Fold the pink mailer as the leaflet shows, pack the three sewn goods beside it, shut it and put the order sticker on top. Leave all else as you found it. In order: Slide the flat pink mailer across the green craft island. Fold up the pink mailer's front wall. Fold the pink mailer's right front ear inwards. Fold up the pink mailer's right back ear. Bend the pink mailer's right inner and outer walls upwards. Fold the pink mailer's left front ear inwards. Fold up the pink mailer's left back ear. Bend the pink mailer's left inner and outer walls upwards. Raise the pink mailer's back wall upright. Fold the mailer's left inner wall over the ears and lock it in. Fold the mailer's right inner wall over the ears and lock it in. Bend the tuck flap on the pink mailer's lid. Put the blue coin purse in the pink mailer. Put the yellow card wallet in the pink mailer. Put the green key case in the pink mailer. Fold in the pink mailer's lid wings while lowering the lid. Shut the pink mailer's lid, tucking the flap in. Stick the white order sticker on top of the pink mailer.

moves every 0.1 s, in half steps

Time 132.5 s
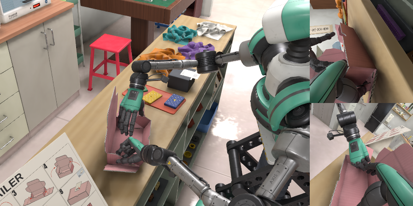C536 R490695480505599491465494407096t515477617i521615618m504615619r487617615l473611598e563662549 L477709448418558498503500400000t513462623i523450625m502450623r490457556l478458551e564662359

R510494511480530482500t500484488i500515488m500516488r500514490l497516486
R509492513481530485500i500512491m500513491e528510528
R509494513481530485500m500506495r500508493e530510529
R509494515481530485500t498498498r500504496l499504495e530510527
R506496516481530485500t500499499
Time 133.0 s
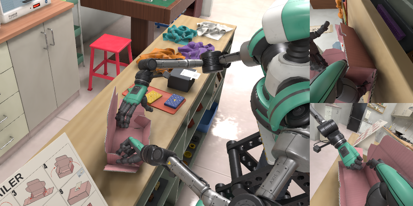C536 R493693483513596473442486420096t515464607i521630607m504630608r487630605l470622587e571665556 L477709448418558498503501400000t513462623i523451625m502450623r490457556l478458551e564662359

R506496516479530484500 Lt509468484i494521489m503511494
R506498518479530484500
R506498518481530485500 L499514496
R504500518481528485500 Lm500509496
R503500519481528485500
